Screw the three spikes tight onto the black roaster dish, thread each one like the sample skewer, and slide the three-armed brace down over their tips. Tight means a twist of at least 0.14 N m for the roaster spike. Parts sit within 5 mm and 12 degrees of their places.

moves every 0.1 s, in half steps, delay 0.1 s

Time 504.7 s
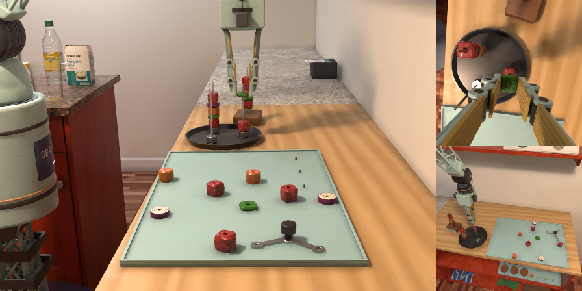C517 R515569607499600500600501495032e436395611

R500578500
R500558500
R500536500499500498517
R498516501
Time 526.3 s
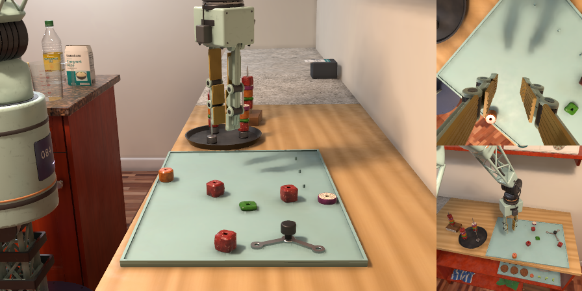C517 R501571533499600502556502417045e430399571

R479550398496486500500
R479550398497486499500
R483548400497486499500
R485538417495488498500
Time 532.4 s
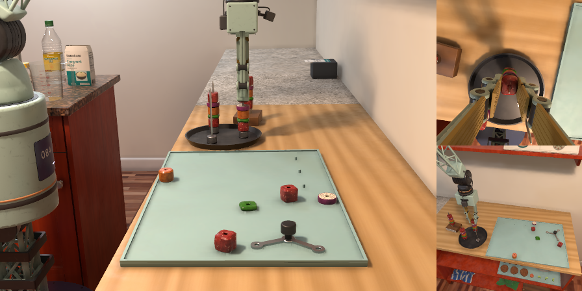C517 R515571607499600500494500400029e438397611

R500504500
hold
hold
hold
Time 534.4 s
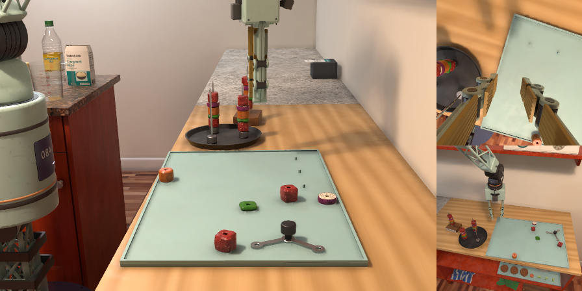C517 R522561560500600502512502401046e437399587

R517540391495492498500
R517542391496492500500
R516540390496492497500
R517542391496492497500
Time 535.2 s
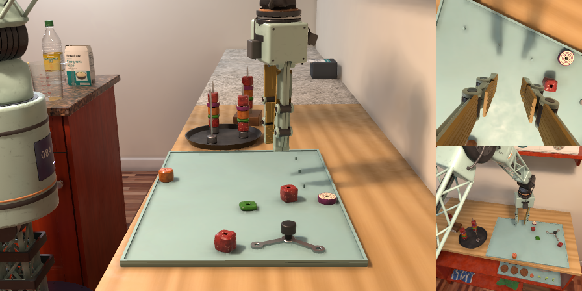C517 R529577515499600502524502403046e448418559

R517540396495492498500
R513534414496494497500
R509524436496496497500
R505514468
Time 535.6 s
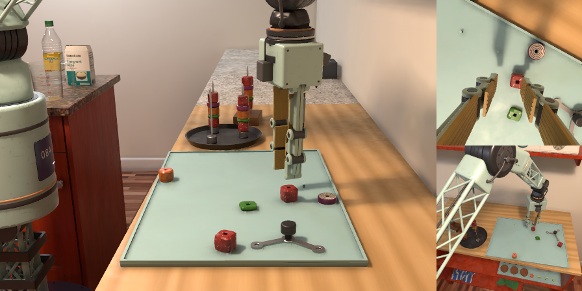C517 R532585495499600502529502404046e452430546

hold
R500500500
hold
R500504500
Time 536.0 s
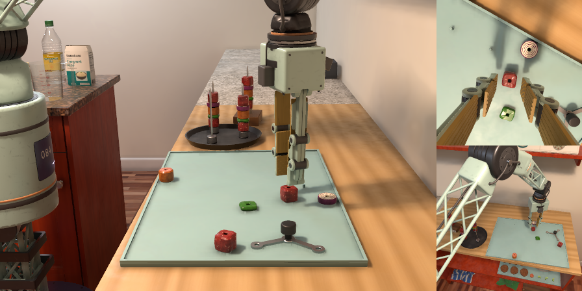C517 R532585492499600501530501404046e452432544

R500522500
R500538500499502498500
R500548500
R500540500
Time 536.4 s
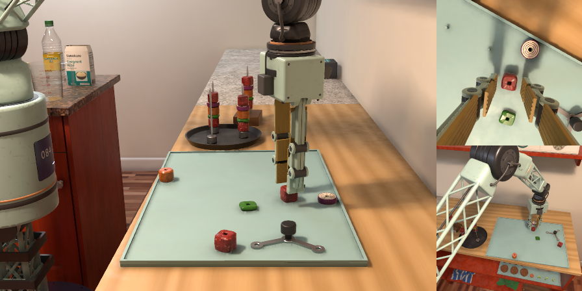C517 R532591492500600500529500404046e453434544

R500526500
hold
hold
R500498500500500500481
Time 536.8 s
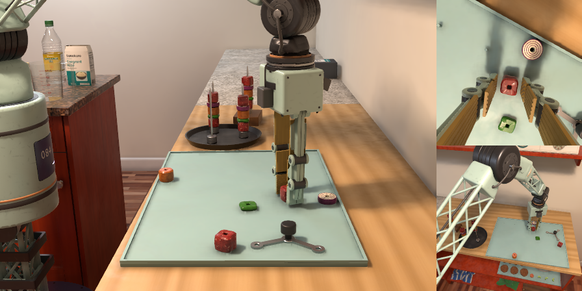C517 R532595492500600500529500404046e455437542

hold
hold
hold
hold
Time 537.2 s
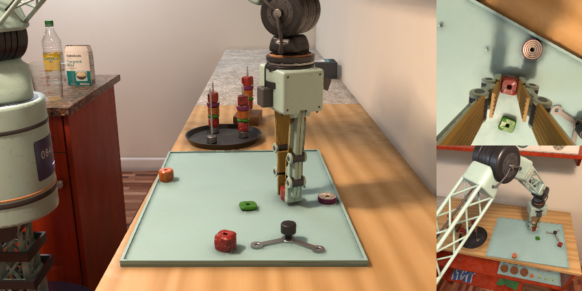C517 R532595493500600500529500404029e455437542

R500500500500500500496
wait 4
R498476505500502500500
R493450517500504500500
R481436549500506500500
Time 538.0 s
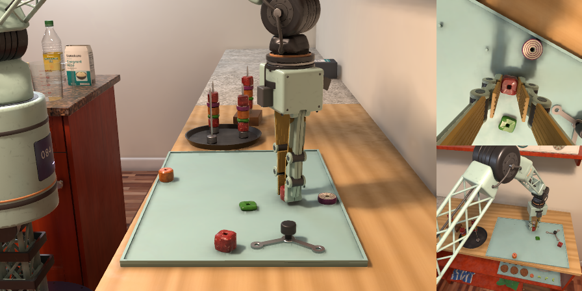C517 R532594493500600500528500404028e455436543

R470444580501508502500
R463452599499510503500
R460456603502510504500
R460460603505508504500
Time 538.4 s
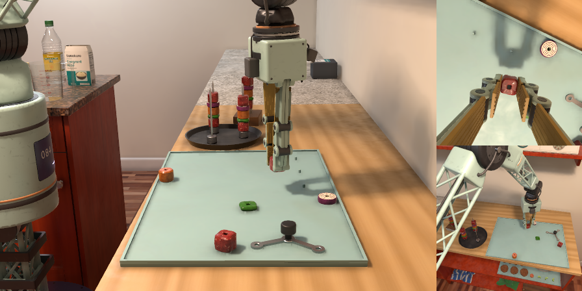C517 R527582507502600499523498403028e448421554

R461460600505508504500
R460460603505510504500
R460460603504510503500
R461462600505510504500
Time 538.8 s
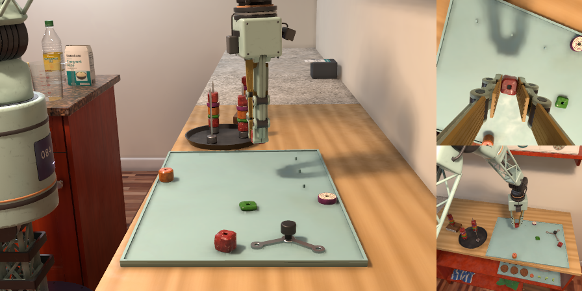C517 R518574528502600498516498401028e440408567

R461460600505510504500
R462460602505508504500
R460460603504508503500
R460462603504510503500
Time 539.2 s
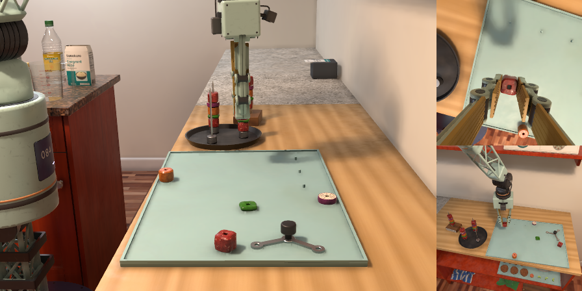C517 R510565549501600498509498400028e432397581

R460462603505510504500
R462462602505508504500
R460466603505508504500
R461476605504510503500
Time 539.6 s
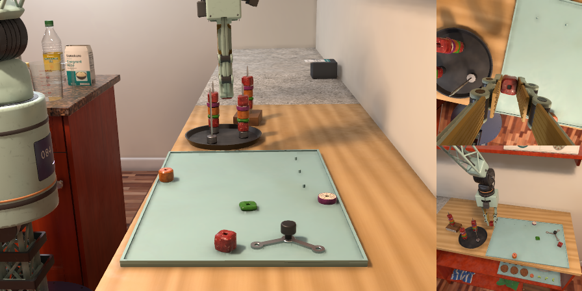C517 R502558571501600498502498400028e422388594

R462486602504510503500
R468496585504508503500
R477500562506506503500
R488504533
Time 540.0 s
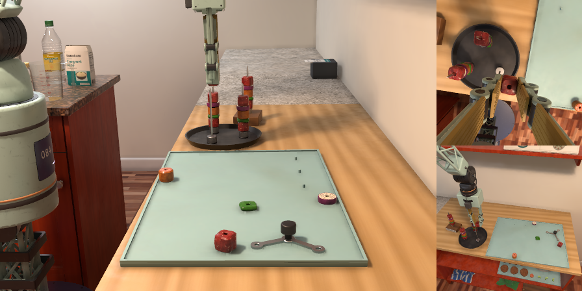C517 R494554591501600497495497400028e414382605

hold
hold
R502500499
R500502500
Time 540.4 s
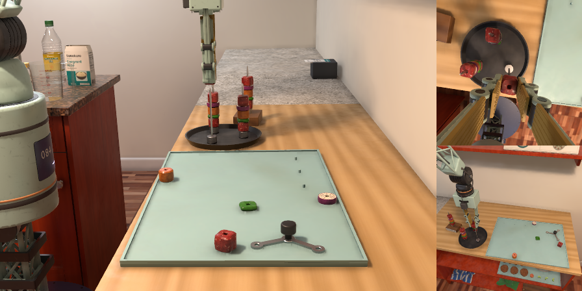C517 R492554595500600500494500400028e414382606

R500514500
R500528500
R500538500
R500544500499500498500
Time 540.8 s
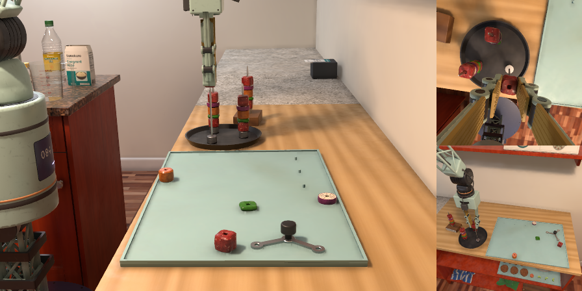C517 R492557596500600501494500400028e416383606

R500558500
R500576500
R500586500
R500586500
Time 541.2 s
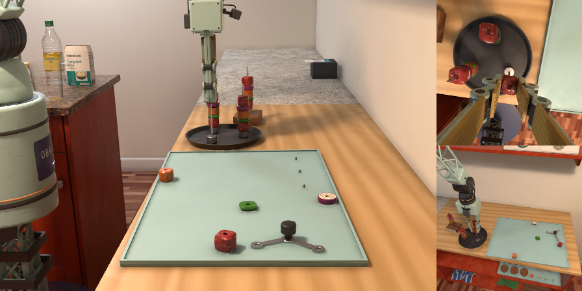C517 R492569595500600500494500400028e425388605

R500580500
R500570500
R500550500
R500532500500500500517
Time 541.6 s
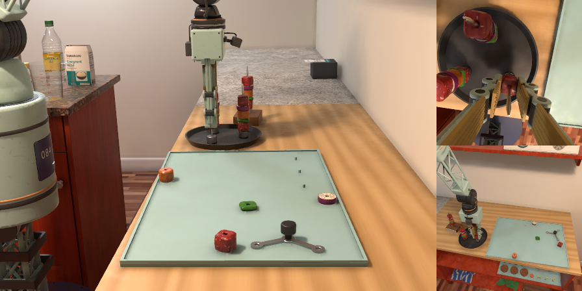C517 R492587595500600500494500400028e438397603

R500514500
hold
hold
hold
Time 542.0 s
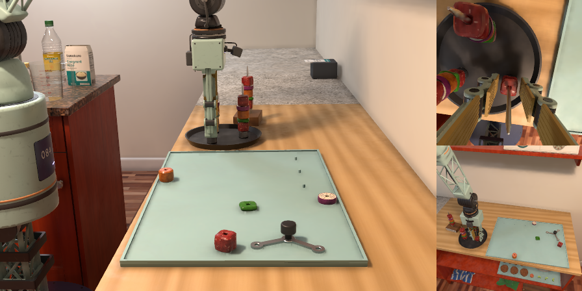C517 R492591595500600500494500400045e442400602

hold
R500476500500500500503
R500446500
R498414501500498500500
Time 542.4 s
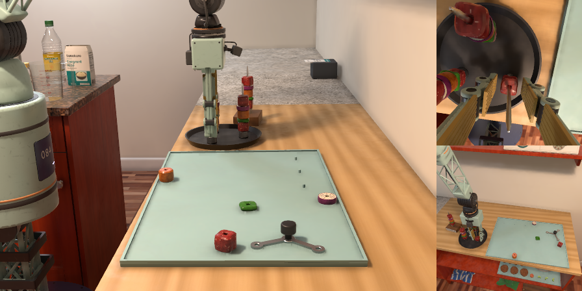C517 R492590595500600500494500400049e440399602

R500400500
R500392500500498500500
R500390500
R500390500499496503500
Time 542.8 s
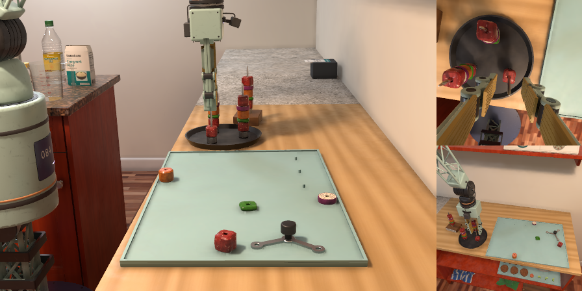C517 R492570595501600500495500400049e425388605

R501396493
R506430460501496502500
R514470424501496502500
R518510402502496504500
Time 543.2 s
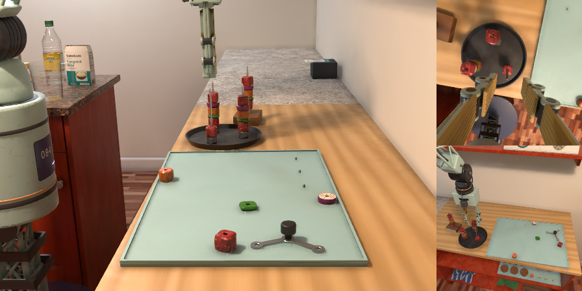C517 R493549593501600499498499400049e410380606

R518530398
R518540393498498501500
R518542393
R517540396496496500500
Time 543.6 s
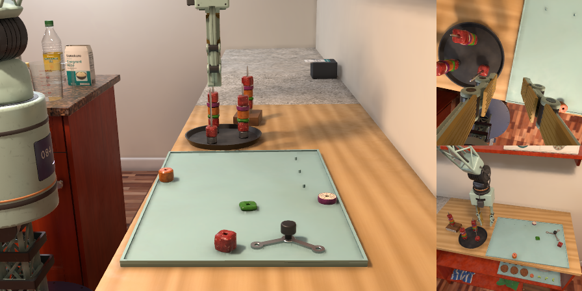C517 R496553572500600502500502400049e416385594

R517538396
R517540396
R517540396496498497500
R519540395496496497500
